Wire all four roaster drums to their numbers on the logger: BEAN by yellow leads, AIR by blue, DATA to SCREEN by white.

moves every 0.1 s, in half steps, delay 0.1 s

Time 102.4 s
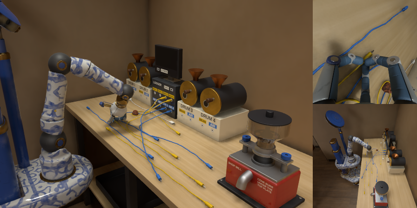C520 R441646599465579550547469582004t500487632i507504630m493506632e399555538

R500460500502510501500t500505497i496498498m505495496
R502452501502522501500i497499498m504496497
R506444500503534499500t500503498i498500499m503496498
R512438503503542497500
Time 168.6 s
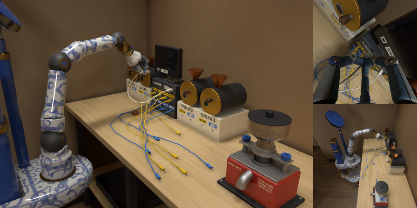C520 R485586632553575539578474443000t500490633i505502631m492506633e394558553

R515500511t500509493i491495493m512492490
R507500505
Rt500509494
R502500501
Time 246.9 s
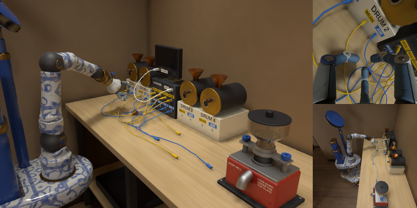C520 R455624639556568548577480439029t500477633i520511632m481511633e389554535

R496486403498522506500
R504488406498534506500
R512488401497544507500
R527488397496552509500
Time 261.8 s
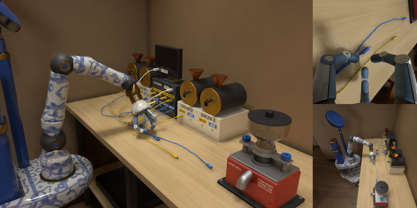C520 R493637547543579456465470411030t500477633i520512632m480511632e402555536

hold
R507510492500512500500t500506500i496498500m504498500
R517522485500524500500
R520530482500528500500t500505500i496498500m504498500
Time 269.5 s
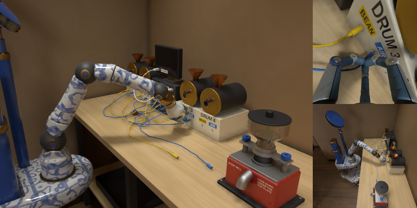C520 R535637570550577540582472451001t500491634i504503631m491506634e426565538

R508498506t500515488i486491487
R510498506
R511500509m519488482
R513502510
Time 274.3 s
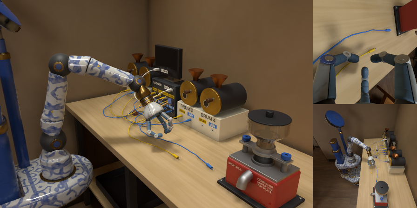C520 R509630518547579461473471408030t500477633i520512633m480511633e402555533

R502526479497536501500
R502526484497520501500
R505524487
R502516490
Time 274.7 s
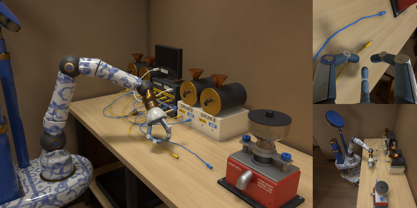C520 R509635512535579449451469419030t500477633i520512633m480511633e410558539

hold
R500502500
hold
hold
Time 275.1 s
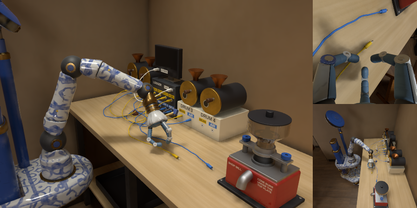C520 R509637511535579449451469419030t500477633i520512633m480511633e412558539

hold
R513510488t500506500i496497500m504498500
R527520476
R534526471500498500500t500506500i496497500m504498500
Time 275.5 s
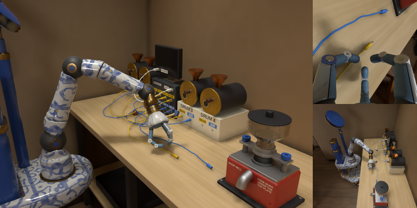C520 R511639509534579449451469419025t500480633i518510633m482510633e413559539

R529528471t500499500i499500500m501500500
R522526479t500501499i496498498m503498498
R513524488t500501500i498499500m502499500
R507516494t500504500i496498500m504497500
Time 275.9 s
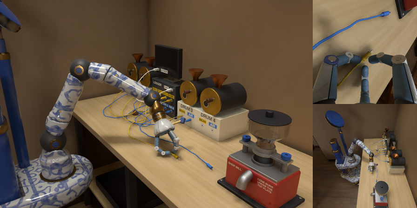C520 R517645504535579449451469418018t500483632i515508632m485509632e420562541

R501508498t500504501i497498501
Rt500504500i496498500m504498500
R500506500t500504500i496498500m504497500
R501506498t500504500i496498500m504497500
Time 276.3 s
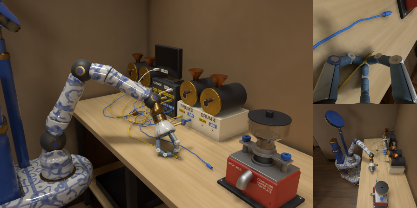C520 R518646504535579450451469418009t500488632i511506633m489507632e421563541

R501506498t500504500i496498500m504497500
Rt500501499i498499498m502498498
Rt500502497i496498497m504497496
hold
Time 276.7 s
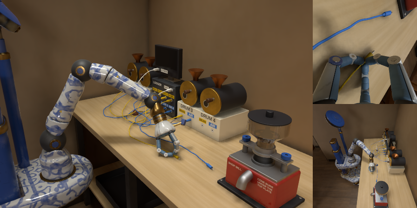C520 R518646504535579449451469418005t500489633i509505632m491506633e421563541

Rt500503498m504496496
Rt500504497m505496495
hold
Rt500505497i497498500m506495494
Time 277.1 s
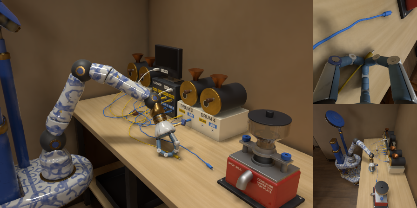C520 R518646504535579450451469418004t500489632i507504630m491506633e421563541

Rt500505496m507494493
Rt500506496i497498500m508493493
Rt500506496i494497496
hold
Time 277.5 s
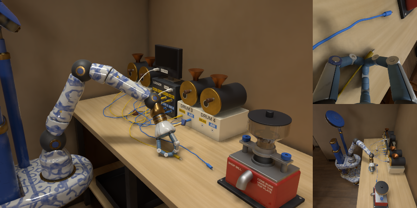C520 R518646504535579450451469418002t500490632i506503630m492506632e422563541

R498496499
R500482500
R499468502500494500500t500506497i495497498m508494495
R498464506501484498500t500504498i497498499m506495496
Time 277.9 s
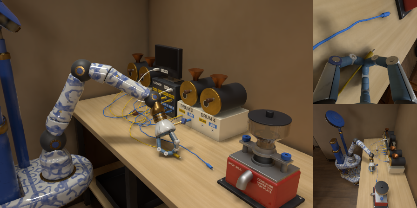C520 R518644504535579450452469418001t500490632i505503629m492506632e421563541

R499464508499474497500t500505497
R499464513499462497500i496498498m507495495
R499464519500454496500
R498466525500450496500t500506496i495497497m508494494
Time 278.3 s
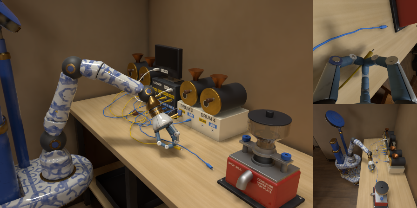C520 R518636506547578459472470409001t500490632i505503630m492506633e413559536

R501472535500446496500t500507496i494497496m509493493
R502478538500444496500t500508495i493496495m510493492
R500484541500444496500
R502490544498446495500
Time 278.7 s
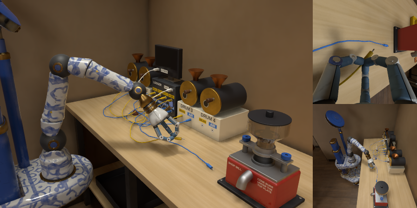C520 R519630515563576481509469405001t500490633i505503630m492506633e403555530

R503494545498446495500
R503498545498444495500
R505500545496444494500
R510502545496446494500
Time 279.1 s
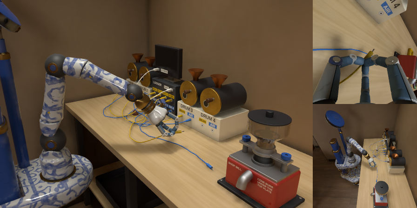C520 R519629525568573506544466417001t500490633i505503630m492506633e400554527

R513502542496448494500
R515502537496452494500
R520506536497462497500
R526510541499472497500t500507495i494497496m509493493
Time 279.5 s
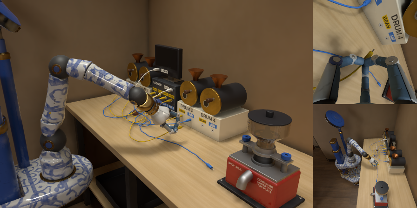C520 R522630534565571527568461439001t500490633i505503630m492506633e404555525

R538514546499484497500t500506496i495497497m508494494
R552518547500494500500m507494494
R557520541500498500500m508494494
R553518528t500507495i494497496m509493493
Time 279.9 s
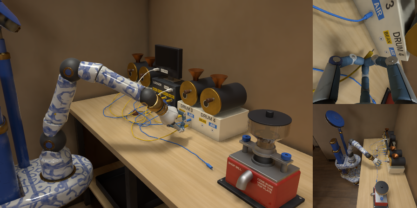C520 R530632543563571533574460446001t500490633i505503630m492506633e415559526

R544514518t500508495i493496495m510493492
R534512512m510493491
R521506506t500506496i495498497m508494494
R512502503
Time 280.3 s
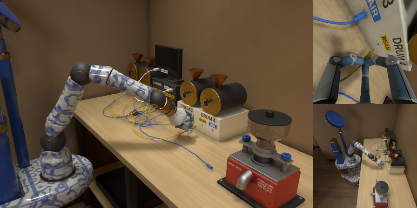C520 R540636547562571533574460446001t500490633i505503631m492506633e424563527

R504500500
hold
R500500500
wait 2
R502500501
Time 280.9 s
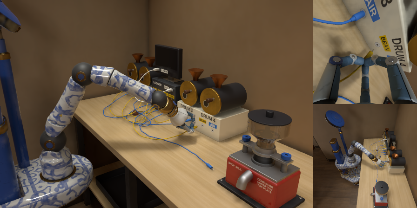C520 R541637548563570533574460446001t500490633i505503631m492506633e426564527

R504498506498502504500
R509496510495504507500
R512494513495506507500
R513494512495506507500
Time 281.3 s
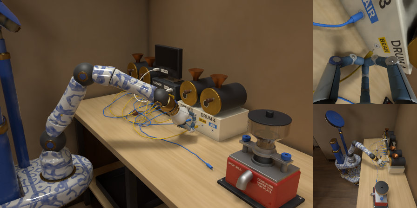C520 R543636549561573531574461446001t500490633i505503631m492506633e427564529

R512498507
R513504505
R512506503
R510506502
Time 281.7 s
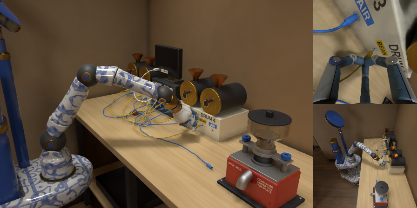C520 R546636551560575528574462445001t500490633i505503631m492506633e429566532

R509504499
R506502500
R506500502
R504498506
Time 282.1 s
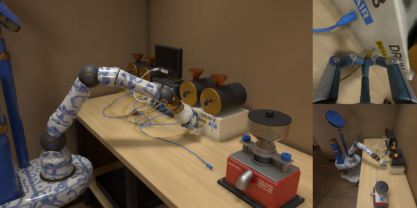C520 R547637551560575528574462445001t500490633i505503631m492506634e431567532

R504498506500502500500t500507495i495497496m508494493
Ri494497496m509493492
Rt500508494i493496495m510493491
Rt500509494m511493491
hold
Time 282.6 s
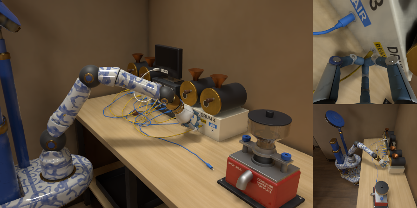C520 R548637552560575528574462444001t500490633i505503631m492506633e431567533

hold
R504500502t500512491i488493490m515490486
R507500505t500514490i486492488m517489484
R508500507t500514489i486492487m518488483
R510500508
R512500507
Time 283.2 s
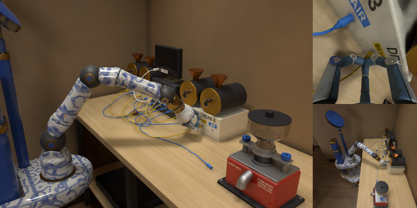C520 R548637552560575528574462444000t500490633i505503630m492506633e432568533

R510502506
R512502507
R513500510
hold
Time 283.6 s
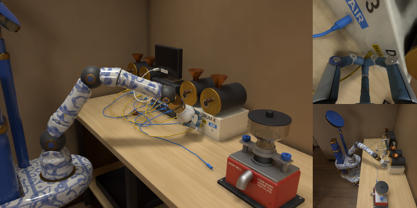C520 R549637553560575528574462444000t500490633i504502630m492505633e433569534

R512504507
hold
hold
R504504502
R497502497i487493489m518490484
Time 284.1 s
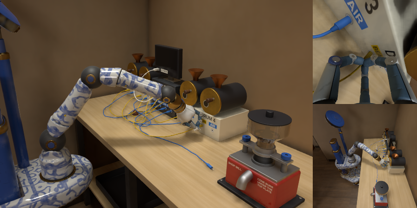C520 R549637553560575528574462444000t500489633i504502629m492505633e433569534

R497502497t500510492i492496493m513493488
Rt500500497i502502499m502499495
Rt500493499i510506502m494503499
Rt500492500i511507503m492503500
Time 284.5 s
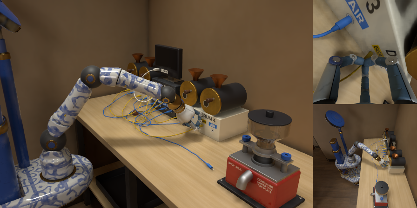C520 R549637553560575528574462444001t500490632i505502629m492506633e433568534

Rt500492501
Rt500497501m497502501
Ri501501501
Rt500501500
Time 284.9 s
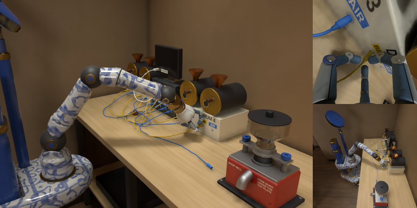C520 R549637552560575528574462444019t500482633i515509633m485509633e432568534

hold
R500498500
R498496499
R493494497t500497500i502501500m497501500
R483488489t500495500i505502500m495502500
R472478478t500495500m495502500
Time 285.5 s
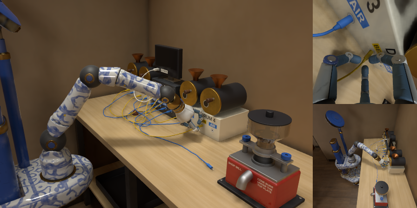C520 R548636552560575528573461444020t500482632i516509633m485509633e432568533

R464470466
R462468450i501501500
R464470429
R473474418
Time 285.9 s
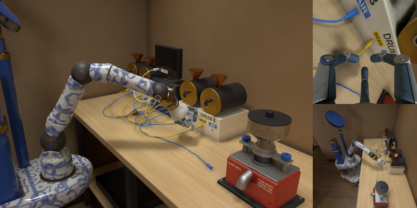C520 R541630545561574528573461444030t500477632i520511633m480511633e424563530

R483482430502514501500
R493490454502530501500
R496494462502540501500
R499496454502548501500
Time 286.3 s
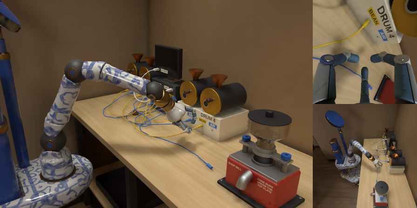C520 R537626529564574520565462434030t500477632i520512633m480511633e419560527

R503498451502552501500
R504500452504554502500
R508500449504556502500
R508502449502556501500
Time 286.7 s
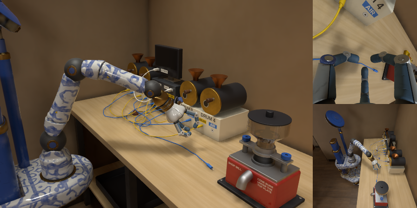C520 R538626518566575496535465413030t500477632i520512633m480511633e417560532

R510504450501556503500
R510506450501558503500
R511510453501556503500
R511514453502556501500
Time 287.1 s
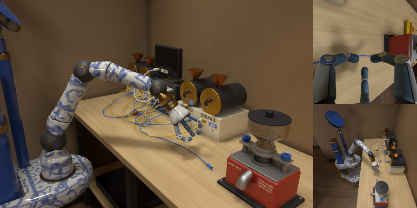C520 R539627506558576472497467406030t500477632i520512633m480511633e423564541

R510520454503554503500
R511522461503550503500
R510524470501544503500
R510526476501536503500
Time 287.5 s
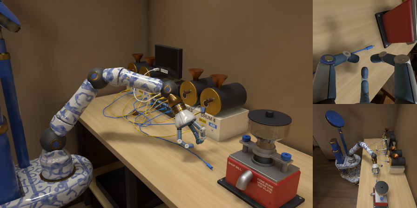C520 R541631496542578454462469413030t500477632i520512633m480511633e435574549

R508526481502522501500
R508526486500508500500
R504516491
R502508496
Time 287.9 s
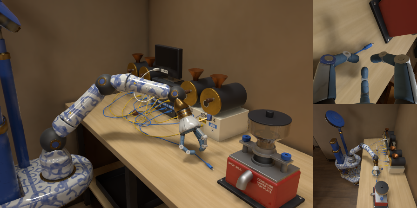C520 R542636493534579449450469419030t500477632i520512633m480511633e443581550

hold
hold
hold
R513510488500508500500t500503500i497498500m503499500
R525520476500516500500t500506500i496497500m505498500
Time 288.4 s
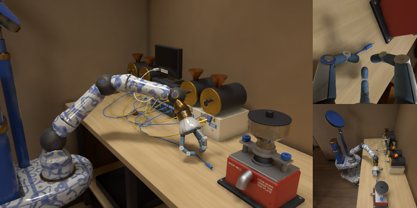C520 R542637492535579449450469419030t500477632i520512633m480511633e444582550

R530528469500520500500i496497500
R527528472500520500500t500504500i496497500m504497500
R522528479500514500500t500499500i499500499m501499499
R512524486t500501499i496498498m504498498
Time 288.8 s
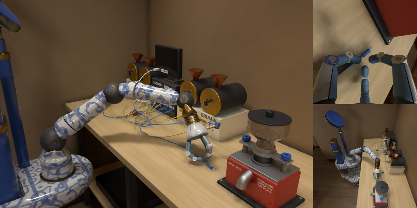C520 R548643486527579445440469426019t500483632i516509633m485509633e453592546

R505516493t500501500i498499500m502499500
R503508499t500504501i496498501m504498501
R500506500500502500500t500504501i497498501m503498501
Rt500504501i496498500m504497500
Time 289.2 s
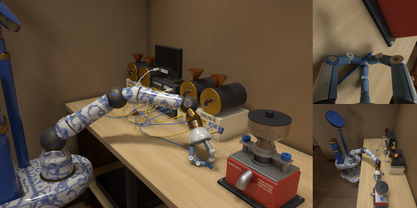C520 R550646485526579444438469428015t500484632i513507632m487508632e456595544

R499508497t500504500i495497500m504497500
Rt500504500m504497500
Rt500501499i498499498m502498498
Rt500503497i495497496m504497496
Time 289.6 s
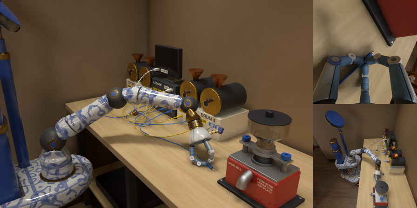C520 R550646485526579444437470428007t500488633i510506633m491506633e456595544

hold
Ri496498498
R500504500t500504497m505496496
R500490500
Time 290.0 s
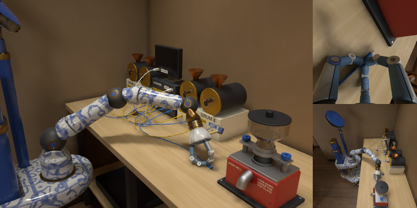C520 R550646485526579444437470428004t500488632i507504630m491506633e456595544

R499476502500498500500t500505497m506495495
R495462507498488499500t500506496i497498499m507495494
R493456512499478497500t500505497i496498498m506495495
R487454521499466497500
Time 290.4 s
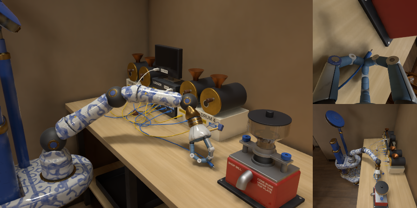C520 R549642485528579445440469426002t500489632i506503630m492506632e454593544

R482454529498456495500
R476460544496448494500t500505497i496498498m507495495
R472470553496444494500t500506497i495497497m508494494
R470480557495444496500t500507496i494497496m509494493
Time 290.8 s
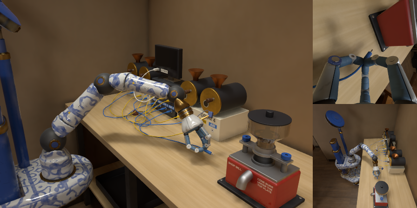C520 R546632492546576455465470412002t500489632i505503630m492506632e440577546

R469488559497444497500i493497495m510493492
R471494561497444497500t500507495
R471498561495444496500
R476502564493444495500
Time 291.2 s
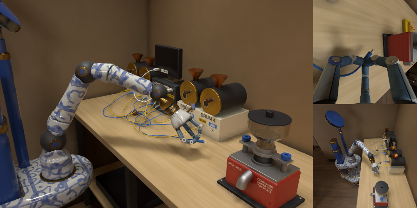C520 R540629506564573476503467406001t500490632i505502630m492506633e423564540

R484504565493442495500
R499508565493444497500
R512512561493444497500
R527518554493444497500
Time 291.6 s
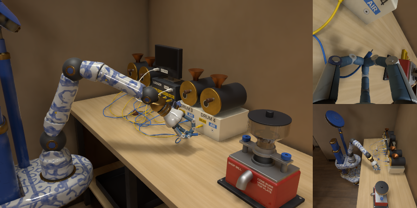C520 R537630519571570498536461415001t500490632i505502630m492506633e416559530

R538518544493446497500
R544520531493454497500
R542516519494462498500
R536514513498478499500
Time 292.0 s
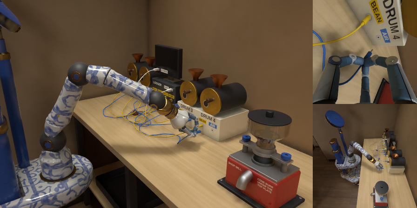C520 R543634531569570521564454438001t500490632i505502630m492506633e424563522

R529512508500490500500t500506496i495497497m509494493
R519506506t500505497i496498498m507494494
R510502502
hold
